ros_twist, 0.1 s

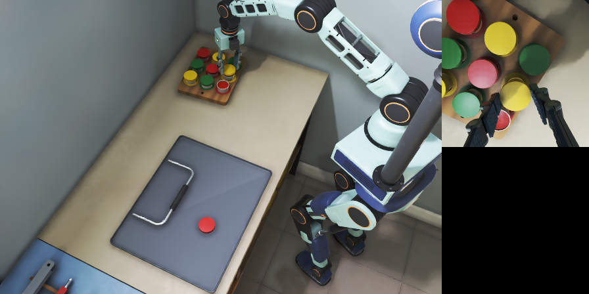R 660 133 863, 0 0 -100, -23 -97 0, 52. Base. Camera -281 912 2072, 45 -35 -82, -62 -79 0

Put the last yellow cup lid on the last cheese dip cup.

twist: {linear: {x: -0.003, y: -0.002, z: -0.049}, angular: {x: 0.00, y: 0.00, z: 0.00}}
gripper: {position: 0.049}
cmd_vel: {linear: {x: 0.000, y: 0.000}, angular: {z: 0.00}}
